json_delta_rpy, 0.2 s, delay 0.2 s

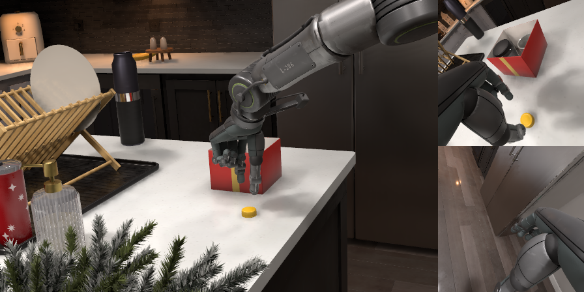R 687 -494 183, 0 0 -100, 100 0 0, 114, tips 18 -13 147, 25 124 148, 5 125 149, -15 125 145, -33 123 122. L 415 791 74, 1 0 -100, -100 -1 -1, 33, tips 18 -21 148, 18 -90 150, 7 -52 88, -12 -48 78, -25 -46 71. Camera -638 1196 479, 91 -30 -28, -33 -94 -7

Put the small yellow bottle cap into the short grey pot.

{}
